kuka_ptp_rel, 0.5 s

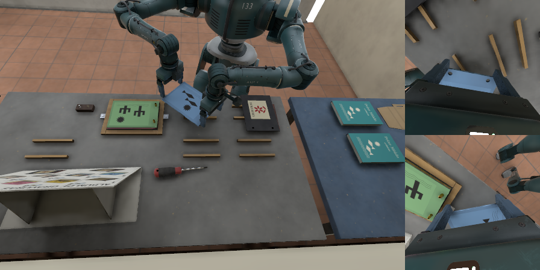R joints 84 35 -81 103 86 -97 -7, 444 -122 948, 0 -1 -100, -97 26 0, 101. L joints 87 25 -85 85 87 -94 -45, 505 93 948, 0 1 -100, 97 -26 0, 101. Torso joints 375. Base. Camera 976 211 1583, -50 -15 -85, -40 91 7

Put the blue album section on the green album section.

R: PTP_REL {A1 0.69, A2 2.43, A3 0.21, A4 -11.54, A5 -0.25, A6 0.26, A7 -31.49}
R: GRIP(100.0)
L: PTP_REL {A1 0.05, A2 -6.37, A3 0.11, A4 -1.23, A5 -0.75, A6 -0.34, A7 23.20}
L: GRIP(100.0)
